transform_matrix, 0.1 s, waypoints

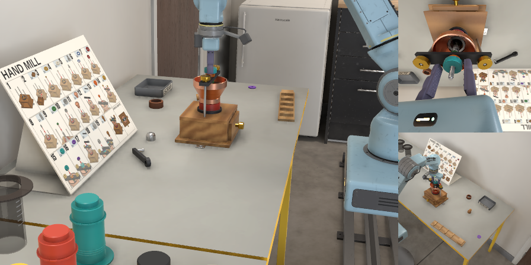R 556 19 954, -1 0 -100, -23 97 1, 45. Base. Camera 230 1432 1312, 23 -91 -35, -97 -25 2
matrix: -0.973 -0.231 -0.006 0.556 -0.231 0.973 0.005 0.019 0.004 0.006 -1.000 0.954; gripper: 0.045
base: 0.000 0.000 0.000

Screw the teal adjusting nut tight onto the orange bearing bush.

matrix: -0.762 -0.648 -0.007 0.546 -0.648 0.762 0.002 0.015 0.004 0.006 -1.000 0.954
base: 0.000 -0.001 0.000
